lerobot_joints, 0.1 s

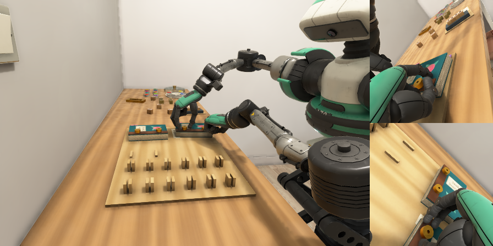R joints 125 70 -113 124 63 -60 56, 528 -222 53, 0 -2 -100, 99 12 0, 24, tips 15 27 124, 24 66 125, 6 66 125, -10 40 61, -22 40 55. L joints 85 22 -89 116 33 -45 46, 422 -181 17, 16 -32 -93, -44 82 -36, 0, tips 33 -78 95, 29 -110 121, 5 -40 64, -10 -37 58, -22 -38 54. Torso joints 148. Base. Camera 626 559 330, -12 -94 -32, -99 11 3
{"right_j1.pos": 125.2, "right_j2.pos": 69.8, "right_j3.pos": -113.3, "right_j4.pos": 124.0, "right_j5.pos": 62.9, "right_j6.pos": -59.7, "right_j7.pos": 55.7, "right_grip.pos": 25, "right_thumb_x.pos": 15.2, "right_thumb_y.pos": 27.1, "right_thumb_z.pos": 124.1, "right_index_x.pos": 24.0, "right_index_y.pos": 66.1, "right_index_z.pos": 125.3, "right_middle_x.pos": 6.4, "right_middle_y.pos": 65.9, "right_middle_z.pos": 124.7, "right_ring_x.pos": -9.9, "right_ring_y.pos": 40.1, "right_ring_z.pos": 61.2, "right_little_x.pos": -21.6, "right_little_y.pos": 39.6, "right_little_z.pos": 55.2, "left_j1.pos": 84.7, "left_j2.pos": 22.0, "left_j3.pos": -88.7, "left_j4.pos": 115.6, "left_j5.pos": 32.8, "left_j6.pos": -45.1, "left_j7.pos": 46.5, "left_grip.pos": 0, "left_thumb_x.pos": 32.9, "left_thumb_y.pos": -78.2, "left_thumb_z.pos": 94.7, "left_index_x.pos": 29.0, "left_index_y.pos": -109.6, "left_index_z.pos": 120.9, "left_middle_x.pos": 5.3, "left_middle_y.pos": -40.2, "left_middle_z.pos": 64.2, "left_ring_x.pos": -10.1, "left_ring_y.pos": -37.4, "left_ring_z.pos": 58.3, "left_little_x.pos": -22.1, "left_little_y.pos": -37.9, "left_little_z.pos": 54.3, "t1.pos": 147.6, "forward.pos": 0.0, "left.pos": 0.0, "turn_left.pos": 0.0}

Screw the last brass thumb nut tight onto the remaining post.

{"right_j1.pos": 124.3, "right_j2.pos": 73.2, "right_j3.pos": -112.8, "right_j4.pos": 118.8, "right_j5.pos": 80.3, "right_j6.pos": -48.2, "right_j7.pos": 20.3, "right_grip.pos": 25, "right_thumb_x.pos": 15.3, "right_thumb_y.pos": 27.3, "right_thumb_z.pos": 124.1, "right_index_x.pos": 24.0, "right_index_y.pos": 66.5, "right_index_z.pos": 125.3, "right_middle_x.pos": 6.3, "right_middle_y.pos": 66.1, "right_middle_z.pos": 124.7, "right_ring_x.pos": -9.9, "right_ring_y.pos": 40.1, "right_ring_z.pos": 63.2, "right_little_x.pos": -21.6, "right_little_y.pos": 39.6, "right_little_z.pos": 57.2, "left_j1.pos": 84.9, "left_j2.pos": 21.6, "left_j3.pos": -89.2, "left_j4.pos": 115.0, "left_j5.pos": 33.7, "left_j6.pos": -45.5, "left_j7.pos": 46.1, "left_grip.pos": 0, "left_thumb_x.pos": 33.6, "left_thumb_y.pos": -78.0, "left_thumb_z.pos": 94.8, "left_index_x.pos": 28.5, "left_index_y.pos": -99.8, "left_index_z.pos": 124.0, "left_middle_x.pos": 5.3, "left_middle_y.pos": -40.1, "left_middle_z.pos": 64.4, "left_ring_x.pos": -10.1, "left_ring_y.pos": -37.6, "left_ring_z.pos": 58.2, "left_little_x.pos": -21.9, "left_little_y.pos": -37.9, "left_little_z.pos": 54.3, "t1.pos": 148.0, "forward.pos": -0.1, "left.pos": 0.0, "turn_left.pos": 0.0}
